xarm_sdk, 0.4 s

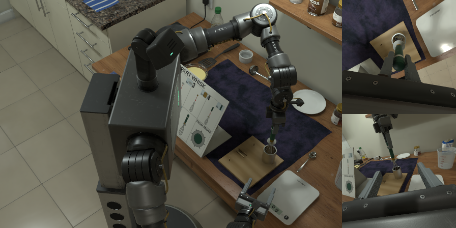R 452 -67 213, 36 93 -2, 93 -36 -1, 80. L 507 209 227, 2 0 -100, 7 -100 0, 24. Base. Camera 282 -963 1570, -11 66 -74, 99 13 -4
right.set_servo_cartesian([452.2, -67.5, 213.3, -159.8, -89.0, 48.7])
right.set_gripper_position(616)
left.set_servo_cartesian([507.4, 209.4, 227.2, 180.0, -1.1, 3.9])
left.set_gripper_position(183)
base.move(0.0, 0.0, 0.0)

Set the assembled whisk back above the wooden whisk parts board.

right.set_servo_cartesian([452.3, -67.5, 213.3, -156.7, -89.0, 45.7])
left.set_servo_cartesian([506.6, 209.7, 227.0, 179.9, -1.1, 3.9])
left.set_gripper_position(307)
base.move(-0.2, 0.0, 0.0)
